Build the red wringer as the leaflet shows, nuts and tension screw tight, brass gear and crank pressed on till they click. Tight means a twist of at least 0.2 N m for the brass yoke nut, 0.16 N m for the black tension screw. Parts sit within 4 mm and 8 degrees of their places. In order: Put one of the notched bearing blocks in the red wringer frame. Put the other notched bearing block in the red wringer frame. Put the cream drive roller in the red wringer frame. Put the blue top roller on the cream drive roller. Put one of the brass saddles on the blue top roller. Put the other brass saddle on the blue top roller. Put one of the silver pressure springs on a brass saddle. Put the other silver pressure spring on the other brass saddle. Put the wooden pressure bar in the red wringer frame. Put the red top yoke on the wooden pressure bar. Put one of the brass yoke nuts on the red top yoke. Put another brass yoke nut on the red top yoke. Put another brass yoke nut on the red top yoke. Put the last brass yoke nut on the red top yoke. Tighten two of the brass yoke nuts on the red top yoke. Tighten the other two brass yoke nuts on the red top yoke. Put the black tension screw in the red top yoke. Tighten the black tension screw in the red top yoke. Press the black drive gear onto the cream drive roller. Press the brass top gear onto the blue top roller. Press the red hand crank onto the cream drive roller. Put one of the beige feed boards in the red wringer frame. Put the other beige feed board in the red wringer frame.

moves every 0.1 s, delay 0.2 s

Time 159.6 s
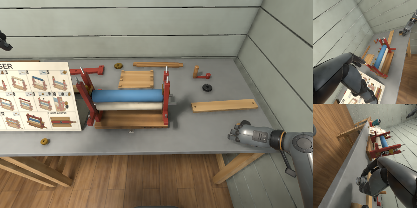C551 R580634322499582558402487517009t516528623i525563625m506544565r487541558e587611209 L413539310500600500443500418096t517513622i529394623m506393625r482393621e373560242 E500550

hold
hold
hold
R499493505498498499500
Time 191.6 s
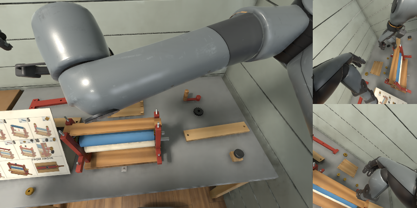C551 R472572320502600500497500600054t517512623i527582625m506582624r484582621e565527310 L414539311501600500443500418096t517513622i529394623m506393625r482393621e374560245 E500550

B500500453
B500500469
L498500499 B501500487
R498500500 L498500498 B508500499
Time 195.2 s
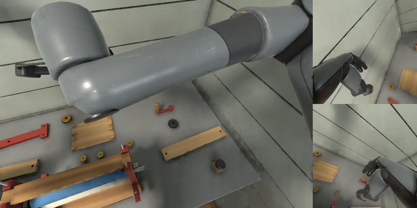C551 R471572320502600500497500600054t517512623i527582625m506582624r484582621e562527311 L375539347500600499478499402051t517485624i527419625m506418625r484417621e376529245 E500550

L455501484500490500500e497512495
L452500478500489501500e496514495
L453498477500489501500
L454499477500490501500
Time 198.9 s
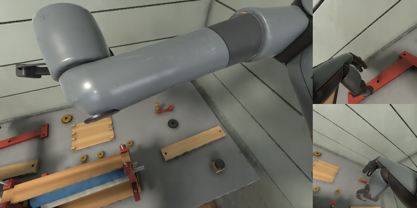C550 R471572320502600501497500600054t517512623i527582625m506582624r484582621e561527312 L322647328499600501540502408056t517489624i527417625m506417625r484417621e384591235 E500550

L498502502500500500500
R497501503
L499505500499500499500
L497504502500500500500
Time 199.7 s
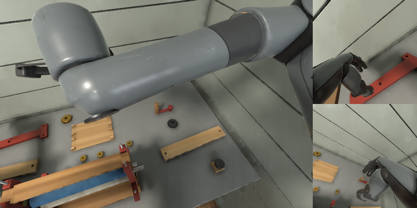C550 R471572320502600500497500600054t517512623i527582625m506582624r484582621e560527312 L321645329497600503540504408056t517489624i527417625m506417625r484417621e382590234 E500550

hold
R499500499 L499501497
hold
L500500500 B500500500
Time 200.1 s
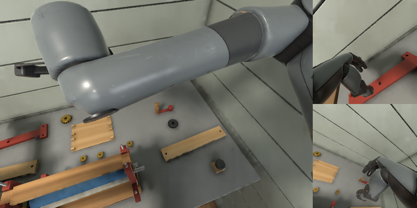C551 R471572320502600500497500600054t517512623i527582625m506582624r484582621e562527311 L322646328498600502540503408056t517489624i527417625m506417625r484417621e382586232 E500550

hold
Le494489498
Le488475496
Le486468498
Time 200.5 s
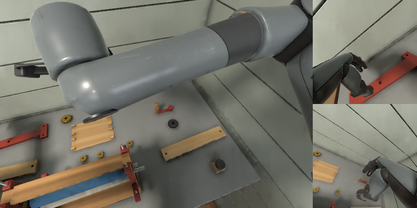C551 R471572320502600500497500600054t517512623i527582625m506582624r484582621e561527311 L322646328498600502540503408056t517489624i527417625m506417625r484417621e381584232 E500550

L500499500e487467502
Le489467504
L501500500e492468505
Le494470508
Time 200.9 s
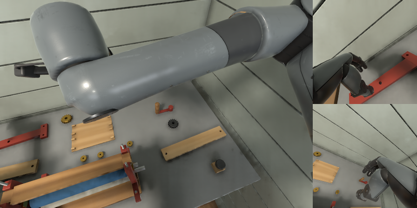C551 R471572320502600500497500600054t517512623i527582625m506582624r484582621e561527311 L321646328498600502540503408056t517489624i527417625m506417625r484417621e375570232 E500550

Le495472511
Le497473512
L500499500e498478512
Le499480513
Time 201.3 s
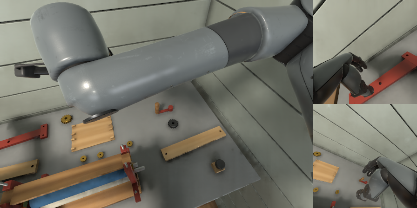C551 R471572320502600500497500600054t517512623i527582625m506582624r484582621e561527311 L322646328498600502540503408056t517489624i527417625m506417625r484417621e373560235 E500550

Le499483512
Re499499500 Le501486511
L500500500e501488511
Le501490510
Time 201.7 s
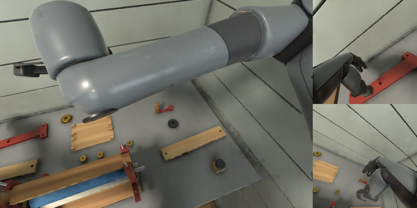C551 R471572320502600500497500600054t517512623i527582625m506582624r484582621e561526311 L322646328498600502540503409056t517489624i527417625m506417625r484417621e373550242 E500550

Le501491510
Le502491508
L500500499
hold
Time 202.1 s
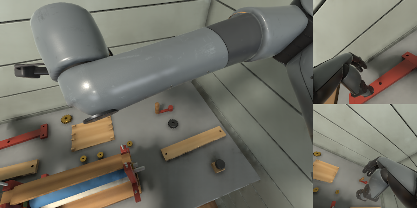C551 R471572319502600500497500600054t517512623i527582625m506582624r484582621e561527311 L322646328498600502540503408056t517489624i527417625m506417625r484417621e373545246 E500550

hold
hold
L502506501
L505514501
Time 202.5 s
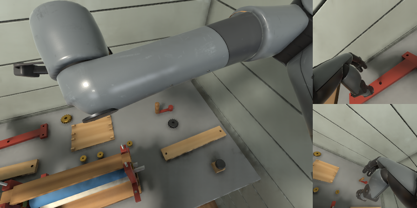C551 R471572320502600500497500600054t517512623i527582625m506582624r484582621e561526311 L322646328498600502540503408056t517489624i527417625m506417625r484417621e373545246 E500550

L507521501499500499500
L508525502498500498500
L506523502
L504520501
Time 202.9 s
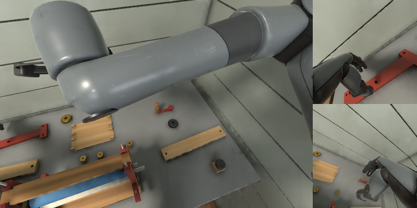C551 R471572320502600500497500600054t517512623i527582625m506582624r484582621e561526311 L324654328500600500540500408056t517489624i527417625m506417625r484417621e373551248 E500550

L502518500500500500500
L501516500
L500514500
L500513499
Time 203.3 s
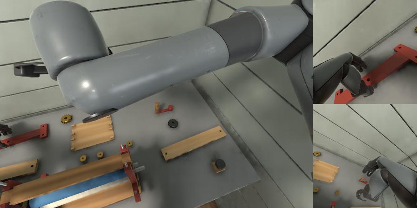C551 R471572319502600500497500600054t517512623i527582625m506582624r484582621e561526311 L326661329500600500540500408056t517489624i527417625m506417625r484417621e374556249 E500550

L500507500
L500502500
hold
Lt500497500i500503500m500503500r500503500
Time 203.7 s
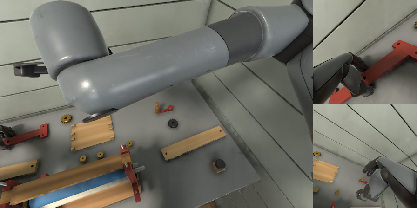C551 R471572320502600500497500600054t517512623i527582625m506582624r484582621e561526311 L326666329500600500540500408056t517489624i527417625m506417625r484417621e374560250 E500550

Lt500491500i499508500m500508500r501508500
Lt500488500i499512500m500512500r501512500
Lt500489500i499512500m500512500r501512500
Lt500490500i499512500m500512500r501512500
Lt500495499i500503499m500500499r500501500
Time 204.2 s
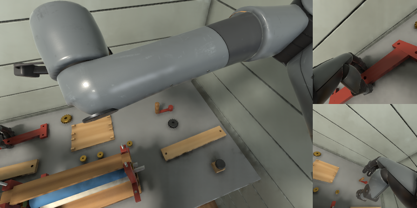C551 R471572320502600500497500600054t517512623i527582625m506582624r484582621e561526311 L326665328500600500540500408040t517482624i526426625m506426625r485426621e374560250 E500550

Lt502478495i499510497m500503498r500504499
Lt504463487i499517494m500506496r500505498
Lt504460485i498520493m500510496
Lt505459484i498524492m500513496r500507498
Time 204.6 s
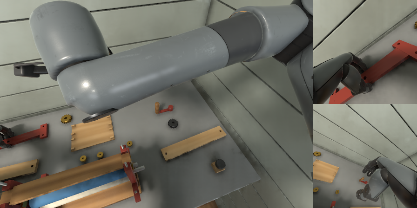C551 R471572319502600500497500600054t517512623i527582625m506582624r484582621e561526311 L326666328500600500540500408035t517480624i526429625m506428624r485429621e374560250 E500550

hold
L499495501
L499490501m500513496
L499485501
L501481500500500500500
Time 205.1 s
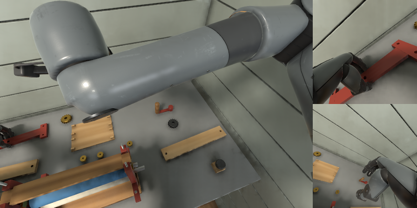C551 R471572319502600500497500600054t517512623i527582625m506582624r484582621e562526311 L326664328500600500540500408034t517479624i526429624m506429624r485429621e375559250 E500550

L501476499
L501476500
L500480500
L501485500
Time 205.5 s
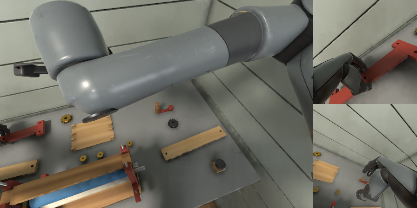C551 R471572319502600500497500600054t517512623i527582625m506582624r484582621e562526311 L325656328500600500540500408034t517479624i526429624m506429624r485429621e374552248 E500550

hold
L501496499
hold
hold
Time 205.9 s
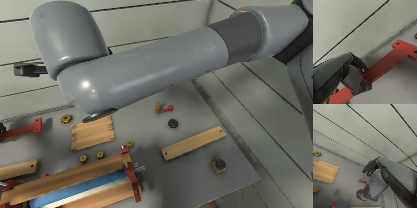C551 R471572319502600500497500600054t517512623i527582625m506582624r484582621e562526311 L326653328500600499540499408034t517479624i526429624m506429624r485429621e374550247 E500550

L501497500
hold
L501493500
L501487500500501500500
L500479499500503500500
L500472499500505500500
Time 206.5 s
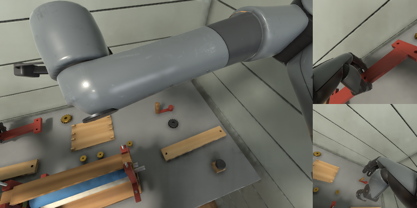C551 R471572319502600500497500600054t517512623i527582625m506582624r484582621e562526311 L326652328500600499540499408034t517479624i526429624m506429624r485429621e374548247 E500550

L500464499500506500500
L502457500500506500500
L501452500500507500500
L501450500499508500500
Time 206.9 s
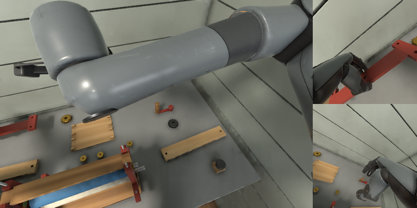C551 R471572319502600500497500600054t517512623i527582625m506582624r484582621e562526311 L325642328501600500534500406034t517479624i526429624m506429624r485429621e374542245 E500550

L501449499499508500500
L501449500500508500500
L500449500500508500500
L500451499500508500500
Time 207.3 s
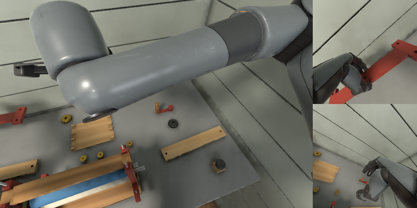C551 R471572319502600500497500600054t517512623i527582625m506582624r484582621e562526311 L326619328500600499521499402034t517479624i526429624m506429624r485429621e377528241 E500550

L501457499500507500500
L501463499500505500500
L500471499499504499500
L500478499499503500500
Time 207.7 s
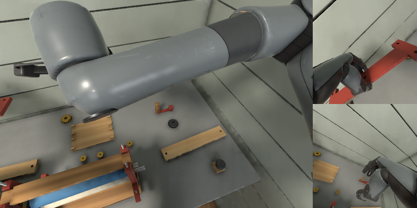C551 R471572319502600500497500600054t517512623i527582625m506582624r484582621e562526311 L326600329500600500510500401034t517479624i526429624m506429624r485429621e379521240 E500550

L501487500500502500500
L500492500
hold
hold
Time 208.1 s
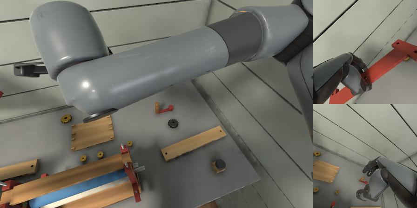C551 R471572319502600500497500600054t517512623i527582625m506582624r484582621e562526311 L326593329500600499506499400034t517479624i526429624m506429624r485429621e380521239 E500550

hold
hold
hold
L502497499
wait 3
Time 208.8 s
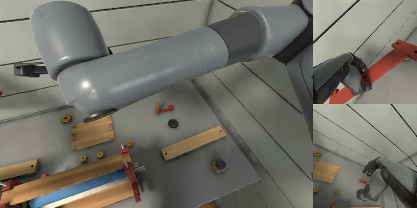C551 R471572319502600500497500600054t517512623i527582625m506582624r484582621e562526311 L326593328500600499506499400034t517479624i526429624m506429624r485429621e380521239 E500550

B496500500
B484500500
B468500500
B456500501
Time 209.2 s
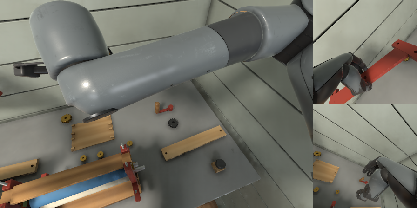C551 R471572319502600500497501600054t517512623i527582625m506582624r484582621e562526309 L326593328500600499506499400034t517479624i526429624m506429624r485429621e380520237 E500550

B451500501
B452500501
L502497500 B460500501
B475500500
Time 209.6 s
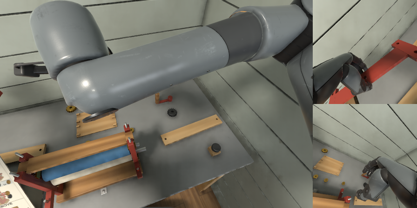C550 R471571320502600500497500600054t517512623i527582625m506582624r484582621e562527315 L326592329500600500506500400034t517479624i526429624m506429624r485429621e380521243 E500550

hold
hold
hold
hold
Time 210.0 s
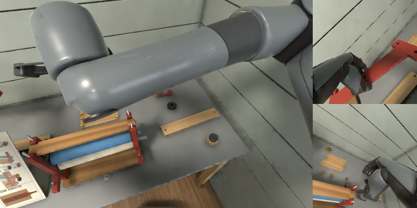C550 R471571320502600501497499600054t517512623i527582625m506582624r484582621e562527312 L326592329500600500506500400034t517479624i526429624m506429624r485429621e380520240 E500551

hold
hold
hold
hold
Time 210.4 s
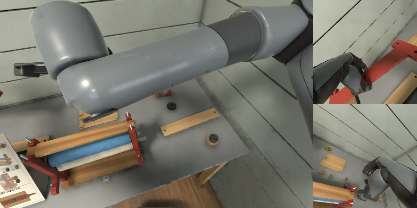C550 R471571320502600500497500600054t517512623i527582625m506582624r484582621e562527312 L326592329500600500506500400034t517479624i526429624m506429624r485429621e380520240 E500550

hold
hold
L505496497500503500500
L509497497500506500500
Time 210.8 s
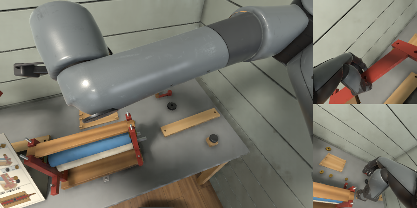C551 R471572319502600500497500600054t517512623i527582625m506582624r484582621e562526311 L326593328500600499506499400034t517479624i526429624m506429624r485429621e380520239 E500550

L513497497500508500500
L517497497500511500500
L521497496500514501500
L524497494500516500500
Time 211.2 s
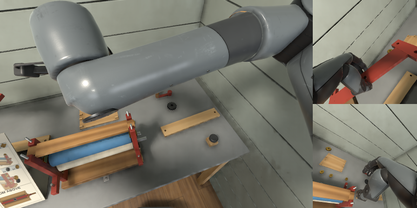C551 R471572319502600500497500600054t517512623i527582625m506582624r484582621e562526311 L331592327500600499493499400034t517479624i526429624m506429624r485429621e380519238 E500550

L526497493500518500500
L526498494500518500500
L526498495500518500500
L526498495500518500500
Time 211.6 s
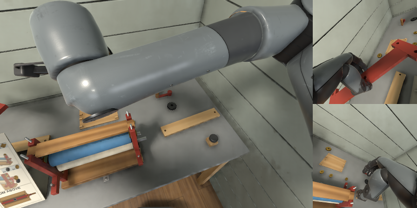C551 R471572319502600500497500600054t517512623i527582625m506582624r484582621e562526311 L340592325500600500471500404034t517479624i526429624m506429624r485429621e381517237 E500550

L527497495500518500500
L526497494499518500500
L526497494499518500500
L526498495500518500500
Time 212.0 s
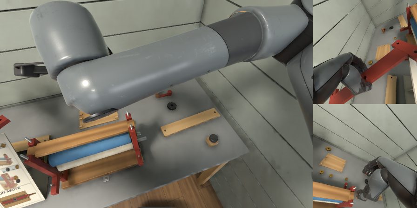C551 R471572319502600500497500600054t517512623i527582625m506582624r484582621e562526311 L353592323500600500443499418034t517479624i526429624m506429624r485429621e382516235 E500550

L526498495500517499500
L526498494500517499500
L526497494500518500500
L526497495500518500500t503460484i498523493
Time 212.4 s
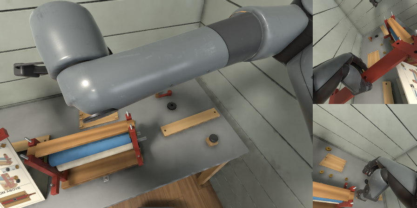C551 R471572319502600500497500600054t517512623i527582625m506582624r484582621e562526311 L364592321500600500423500436034t517479624i526429624m506429624r485429621e382516235 E500550

L527498495500518500500
L526498495500518500500
L525498494500518500500
L526498494500517500500
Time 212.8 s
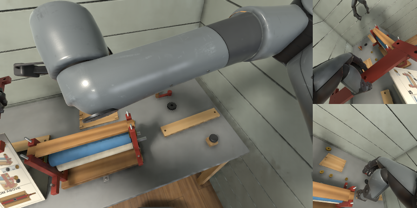C551 R471572319502600500497500600054t517512623i527582625m506582624r484582621e562526311 L375592318500600500408500460034t516479624i526429625m506429624r485429621e382516235 E500550

L526498494500517500500
L526497495500518500500
L526497495500518500500
L526498495499518500500
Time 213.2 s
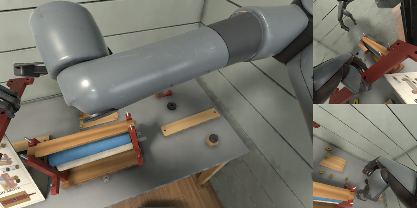C551 R471572319502600500497500600054t517512623i527582625m506582624r484582621e562526311 L385592316500600500401500483034t516479624i526429625m506429624r485429621e381517235 E500550

L526498495500518500500
L526498495500517500500
L526498494500518500500
L526498494500518500500
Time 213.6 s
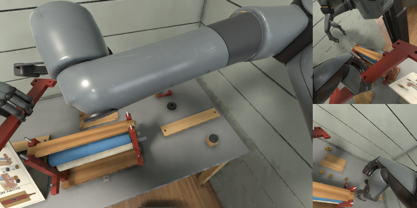C551 R471572319502600500497500600054t517512623i527582625m506582624r484582621e562526311 L397592314500600500401500514034t516479624i526429625m506429624r485429621e380519238 E500550

L526498495500517500500
L526498495500517500500
L526498494500518500500
L526498494500518500500
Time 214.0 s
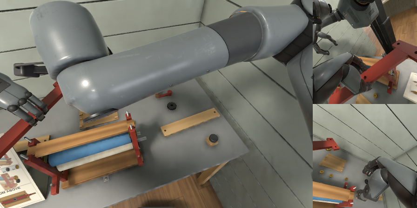C551 R471572319502600500497500600054t517512623i527582625m506582624r484582621e562526311 L409592312500600500409500541034t516479624i526429625m506429624r485429621e378523241 E500550

L526498495500518499500
L526497495500518499500
L526498494500517500500t505460484
L526498494500517500500
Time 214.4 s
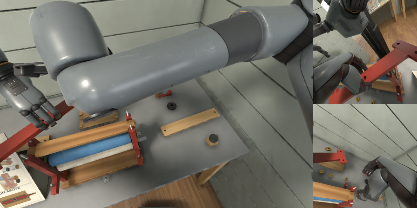C551 R471572319502600500497500600054t517512623i527582625m506582624r484582621e561526311 L418592310501600500421500562034t516479624i526429625m506429624r485429621e377527245 E500550

L526498495500518500500
L526498495500518500500
L525498495500517500500
L524498495500516500500
